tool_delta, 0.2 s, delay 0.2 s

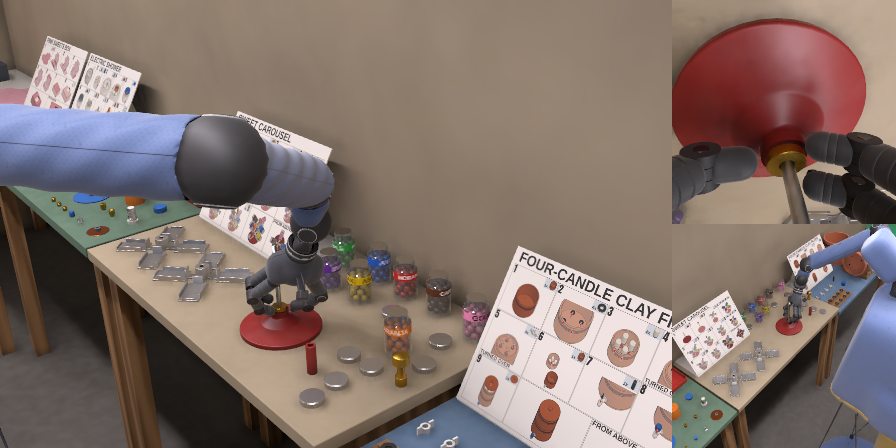R -153 851 1487, -30 88 37, -95 -22 -23, 31, tips 0 -30 159, 15 24 160, -15 25 160. Base. Camera 899, -2 41 91, 100 5 0

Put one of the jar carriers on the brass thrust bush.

R513494475500500500499t500502500i500502500m500500500 B500500500
